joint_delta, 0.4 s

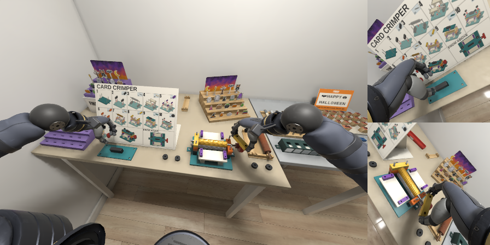R joints 65 46 -54 121 63 -83 32, 496 -125 137, -1 0 -100, 84 54 -1, 66, tips 15 5 124, 24 86 125, 6 87 125, -10 43 56, -22 41 51. L joints 98 105 -94 132 69 -63 38, 394 423 118, 0 -1 -100, -99 -11 0, 32, tips 15 -23 125, 24 -70 125, 7 -70 125, -10 -40 66, -21 -39 60. Torso joints 653. Base. Camera 130 21 522, 72 18 -67, 25 -97 0

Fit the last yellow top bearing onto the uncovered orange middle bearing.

R528386443480332350780485t502525498i499486499m500489499r500499500l501500501 L442501427490402601541501t500500500i500500500m500500500r500499499l501500500 B500500500
